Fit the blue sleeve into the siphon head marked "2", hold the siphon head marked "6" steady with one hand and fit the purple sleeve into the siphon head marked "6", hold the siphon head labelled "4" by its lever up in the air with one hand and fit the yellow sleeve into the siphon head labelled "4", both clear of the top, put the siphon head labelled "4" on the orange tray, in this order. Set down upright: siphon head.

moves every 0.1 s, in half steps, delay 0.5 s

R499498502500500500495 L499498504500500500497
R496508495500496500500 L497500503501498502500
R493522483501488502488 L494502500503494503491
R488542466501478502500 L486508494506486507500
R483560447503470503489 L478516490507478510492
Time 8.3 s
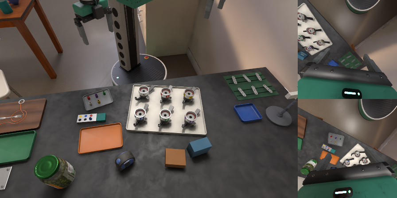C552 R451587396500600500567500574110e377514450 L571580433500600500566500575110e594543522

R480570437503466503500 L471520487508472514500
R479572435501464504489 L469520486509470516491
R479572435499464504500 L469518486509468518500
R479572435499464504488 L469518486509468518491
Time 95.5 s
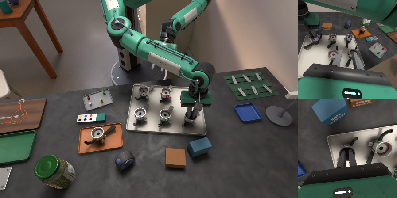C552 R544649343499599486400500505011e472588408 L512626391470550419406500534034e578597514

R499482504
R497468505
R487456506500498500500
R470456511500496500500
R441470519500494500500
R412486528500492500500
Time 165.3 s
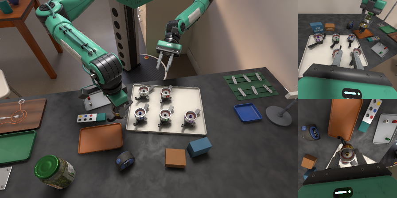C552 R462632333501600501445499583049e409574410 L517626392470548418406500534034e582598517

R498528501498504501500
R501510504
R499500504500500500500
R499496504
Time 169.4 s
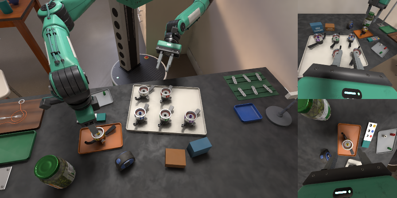C552 R448629323500600500458500591066e412574409 L517626392470548418406500534034e582598517

hold
hold
hold
hold
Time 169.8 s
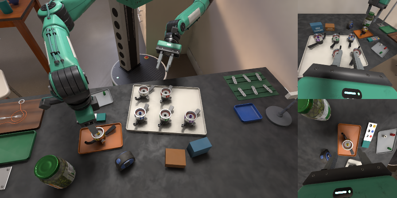C552 R448629323500600500458500591066e412574409 L517626392470548418406500534034e582598517

done
